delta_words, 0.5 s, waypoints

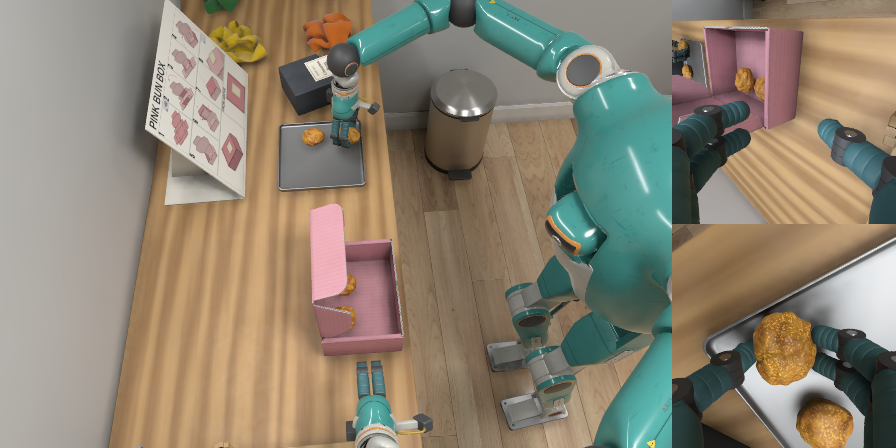R -29 1088 969, 0 100 1, -39 1 -92, 38, tips 0 -28 146, 12 27 147, -12 28 147. L 5 956 289, -4 70 71, 4 71 -70, 50, tips 0 34 146, 12 -33 147, -12 -33 147. Base. Camera 1115, -5 84 54, 100 5 0

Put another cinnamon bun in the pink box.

R right 3 up 38 near 23 ccw 2 tipleft 1 close 5t500503500i500499500m500499500 L right 0 open 1t500500500i500499500m500500500 B500500500
